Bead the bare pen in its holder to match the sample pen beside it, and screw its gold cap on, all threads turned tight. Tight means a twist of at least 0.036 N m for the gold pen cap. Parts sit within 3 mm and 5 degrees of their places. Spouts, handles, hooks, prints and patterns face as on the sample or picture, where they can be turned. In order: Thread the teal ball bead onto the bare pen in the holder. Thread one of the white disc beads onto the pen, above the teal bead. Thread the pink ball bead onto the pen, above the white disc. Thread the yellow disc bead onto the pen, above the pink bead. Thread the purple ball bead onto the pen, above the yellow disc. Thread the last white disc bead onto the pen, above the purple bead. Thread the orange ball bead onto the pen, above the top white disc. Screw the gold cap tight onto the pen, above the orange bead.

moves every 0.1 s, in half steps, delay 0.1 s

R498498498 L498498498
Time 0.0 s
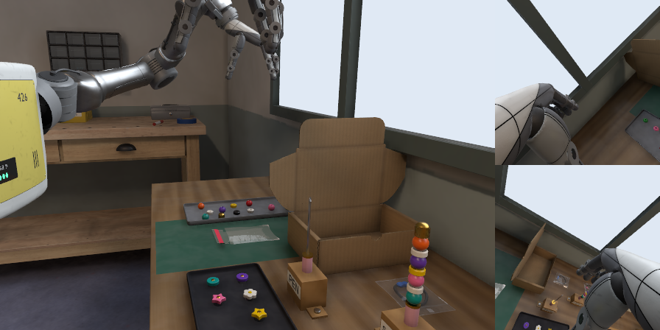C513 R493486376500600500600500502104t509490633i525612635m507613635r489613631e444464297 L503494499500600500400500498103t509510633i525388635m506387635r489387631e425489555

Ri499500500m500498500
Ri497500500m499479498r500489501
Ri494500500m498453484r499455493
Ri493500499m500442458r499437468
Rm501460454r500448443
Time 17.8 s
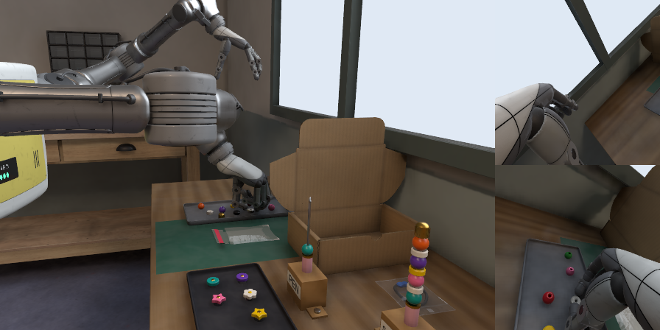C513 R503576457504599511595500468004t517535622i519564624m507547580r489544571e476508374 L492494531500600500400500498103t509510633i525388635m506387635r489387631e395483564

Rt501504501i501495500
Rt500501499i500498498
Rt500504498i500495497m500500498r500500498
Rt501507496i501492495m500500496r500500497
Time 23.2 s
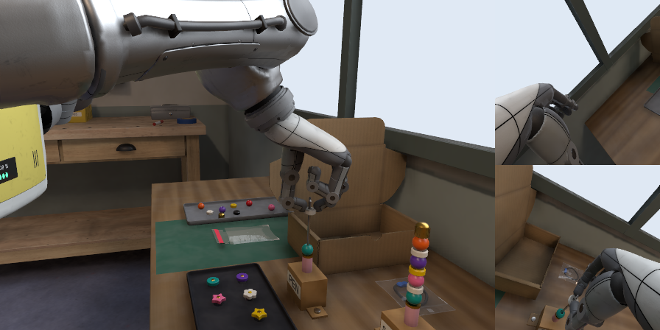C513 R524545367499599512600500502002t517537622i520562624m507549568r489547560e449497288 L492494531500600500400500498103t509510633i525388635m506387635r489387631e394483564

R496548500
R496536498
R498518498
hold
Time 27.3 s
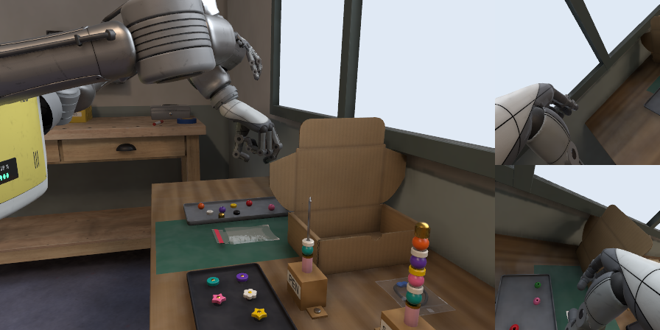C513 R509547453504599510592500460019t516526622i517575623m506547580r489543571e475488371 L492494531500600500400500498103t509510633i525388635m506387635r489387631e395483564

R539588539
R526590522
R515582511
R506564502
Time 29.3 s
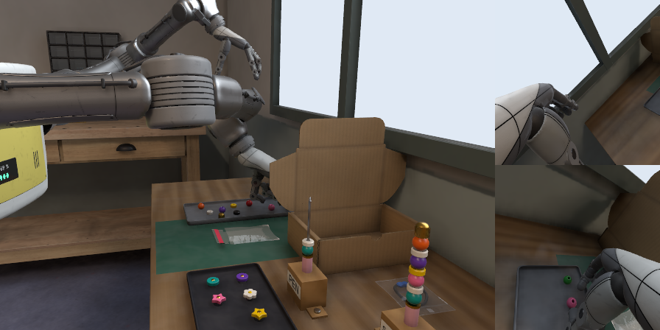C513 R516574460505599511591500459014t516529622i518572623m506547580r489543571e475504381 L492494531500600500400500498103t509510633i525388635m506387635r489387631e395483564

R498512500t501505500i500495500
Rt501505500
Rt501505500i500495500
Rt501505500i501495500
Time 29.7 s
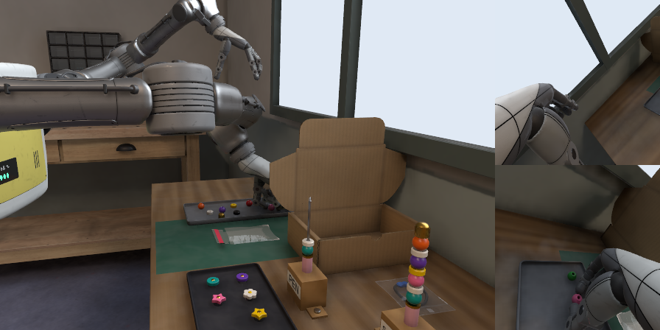C513 R516576460505599511591500459006t517535622i518567624m507547580r489543571e475505381 L492494531500600500400500498103t509510633i525388635m506387635r489387631e395483564

Rt501504500i501495500
Rt500501499i500498499
Rt500504498i500496497m500500498r500500498
Rt501507497i501493496m500500496r500500497
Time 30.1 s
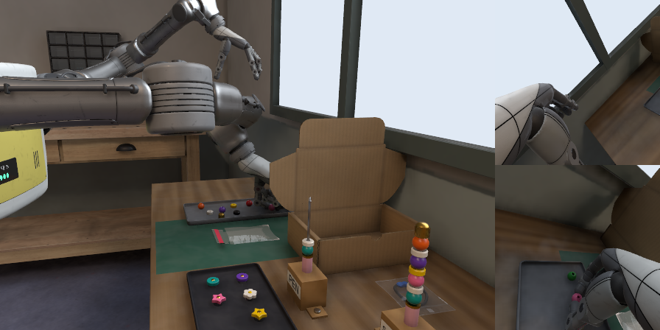C513 R516576460505599511591500459003t517537622i519565624m507547580r489543571e475505381 L492494531500600500400500498103t509510633i525388635m506387635r489387631e395483564

Rt500507498r500500497
R498496498t500507498m500500497r500500497
R498484498t500507498m500500497r500500497
R498466498t500507498m500500497r500500497e500492498
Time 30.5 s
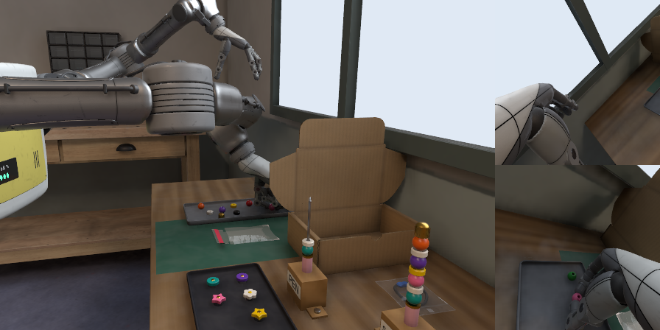C513 R516576460505599511591500459002t518538622i519565623m507547575r489544567e475505381 L492494531500600500400500498103t509510633i525388635m506387635r489387631e395483564

R496440496t500507498m500500497r500501497
R493418491t500507498m500500497r500501497
R485402483
R476396472500498500500t500507498m500500497r500501497 L498496498
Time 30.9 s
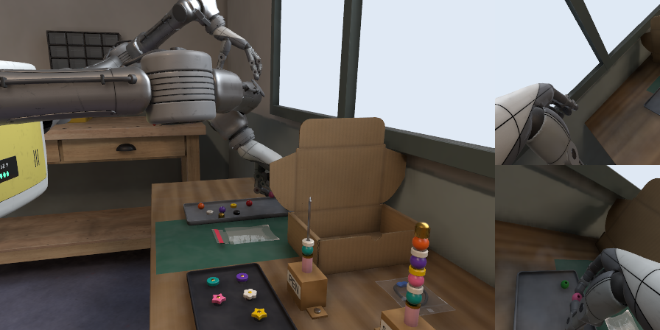C513 R515563459505599511591500459002t518538622i519565623m507547571r489544563e475496378 L492494531500600500400500498103t509510633i525388635m506387635r489387631e394483564

R463402457500494500500
R452412444500492502500
R441430431500490502500t500507498m500501498r500501499
R431448423500488502500e498468416
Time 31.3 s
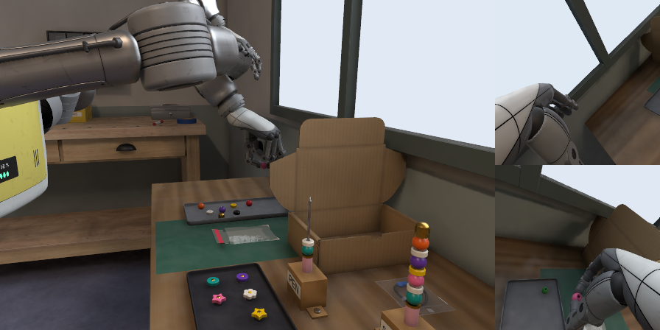C513 R507544450505599512593500463002t518538622i519565623m507547569r489545561e475484365 L492494531500600500400500498103t509510633i525388635m506387635r489387631e394483564

R428464416498486502500e496478412
R428476410498486502500e495488409
R433482407498484502500
R443484400500484502500
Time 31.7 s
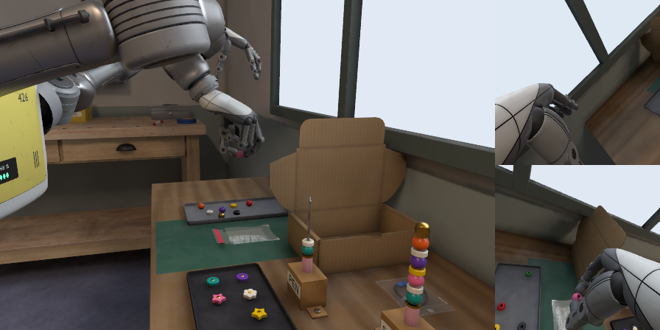C513 R493537433504599512596499473002t518538622i519565623m507548567r489546560e474480345 L492494531500600500400500498103t509510633i525388635m506387635r489387631e395483564

R462482393500484502500
R480482386498484502500
R506482388498484502500
R528484392498484502500
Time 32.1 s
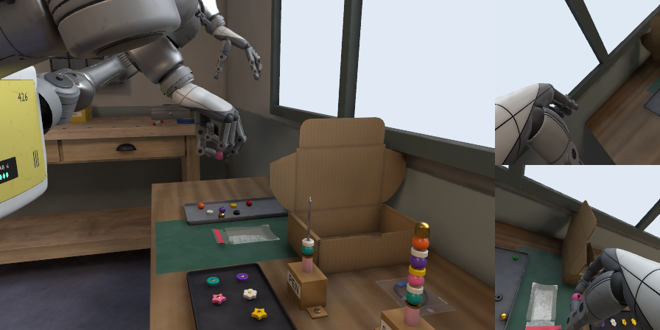C513 R487533412503599512599499484002t518538622i519565623m507548567r489546560e466479319 L492494531500600500400500498103t509510633i525388635m506387635r489387631e395483564

R550484399500484502500
R563484406500486502500
R575484413500488502500
R578484418500488500500
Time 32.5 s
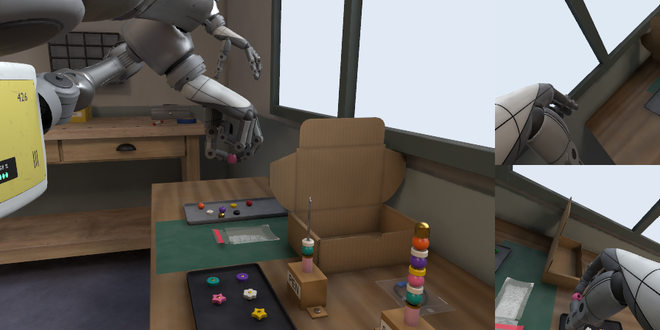C513 R498530392500599512600500495002t518538622i519565623m507548567r489546560e455482299 L492494531500600500400500498103t509510633i525388635m506387635r489387631e394483564

R580486420500490498500
R580488422500494498500
R571494429
R563500438500498498500
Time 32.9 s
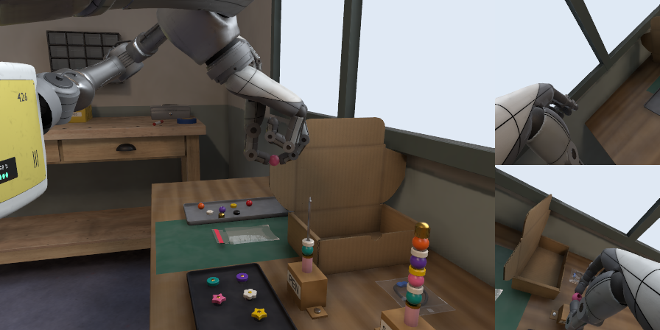C513 R515528376499599512600501501002t518538622i519565623m507548567r489546560e449485291 L492494531500600500400500498103t509510633i525388635m506387635r489387631e394483564

R543506457
R524510474
R509508489
hold
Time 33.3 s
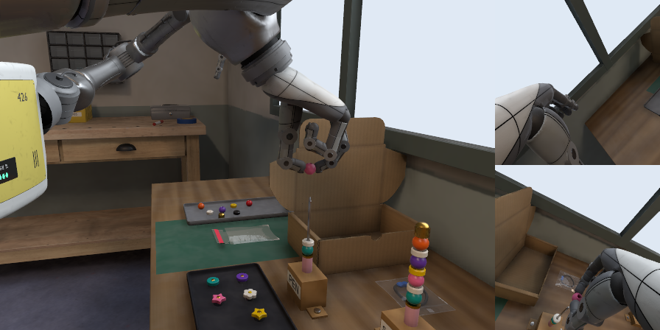C513 R523530368499599512600500502002t518538622i519565623m507548567r489546560e448488289 L493494531500600500400500498103t509510633i525388635m506387635r489387631e394483564

R498498500
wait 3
R496498500
hold
hold
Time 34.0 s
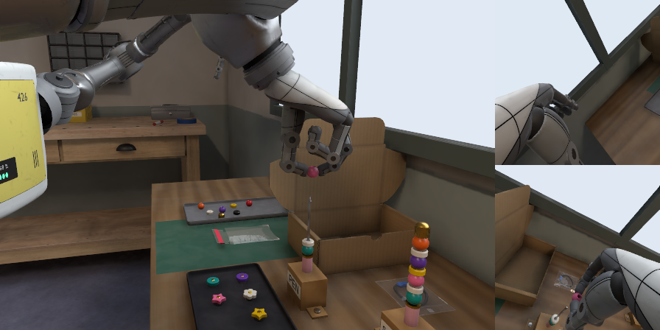C513 R523530368500599512600500502002t518538622i519565623m507548567r489546560e448487289 L492494531500600500400500498103t509510633i525388635m506387635r489387631e394483564

hold
R498510500
R498522500
R496528500
R496528500
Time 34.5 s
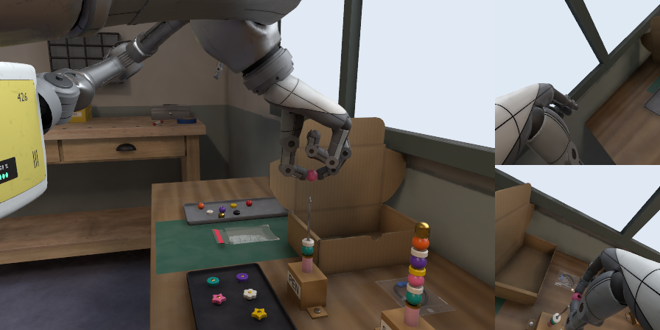C513 R523533368500599512600500502002t518538622i519565623m507548567r489546560e448489289 L492494531500600500400500498103t509510633i525388635m506387635r489387631e394483564

R498524500
R498520500
R498516500
R496514500
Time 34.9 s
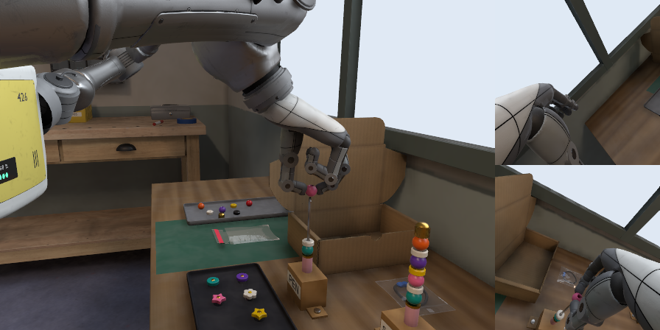C513 R523538368500599512600500502002t518538622i519565623m507548567r489546560e449491289 L492494531500600500400500498103t509510633i525388635m506387635r489387631e394483564

R498512500
R498514498
R498518498
R498524498
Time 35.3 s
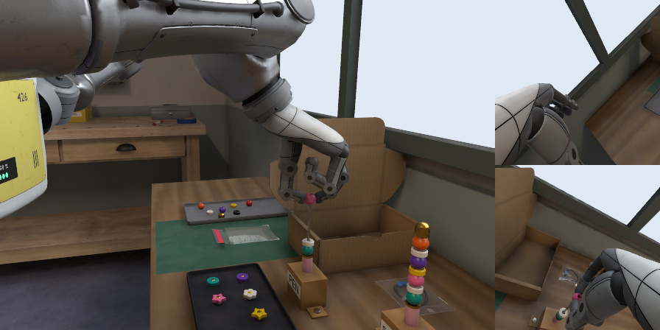C513 R523541368500599512600500502002t518538622i519565623m507548567r489546560e449493288 L492494531500600500400500498103t509510633i525388635m506387635r489387631e394483564

R498536500
R498548500
R496546498
R498532498
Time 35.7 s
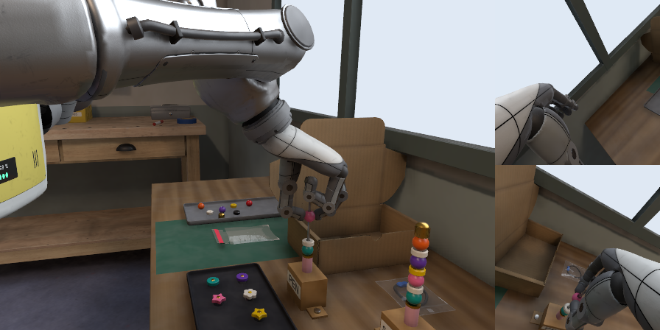C513 R523549368500599512600500502002t518538622i519565623m507548567r489546560e449496288 L492494531500600500400500498103t509510633i525388635m506387635r489387631e394483564

hold
R498504498
hold
hold
